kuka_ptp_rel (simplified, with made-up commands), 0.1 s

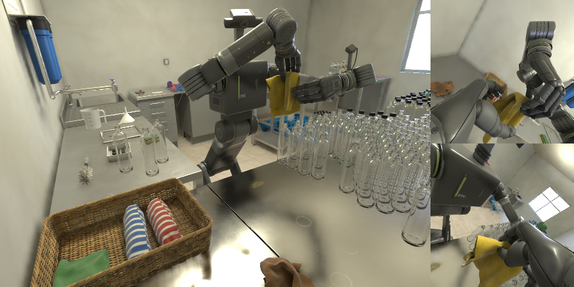R joints 97 40 -64 90 139 -93 -57, 371 -102 492, -4 22 -97, -53 82 21, 0, tips 17 48 121, 23 60 126, 4 56 125, -13 52 122, -28 54 109. L joints 78 11 -58 62 138 -79 14, 427 -90 463, -88 -41 -24, -42 91 0, 77, tips 14 -1 125, 21 -92 126, 4 -92 126, -13 -93 122, -27 -94 108. Torso joints 363. Base. Camera 946 -805 604, -77 51 -38, 57 82 -4

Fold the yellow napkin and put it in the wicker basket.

L: PTP_REL {A1 -0.29, A2 0.21, A3 0.00, A4 1.10, A5 -0.18, A6 0.65, A7 0.44}
L: GRIP(76.2)
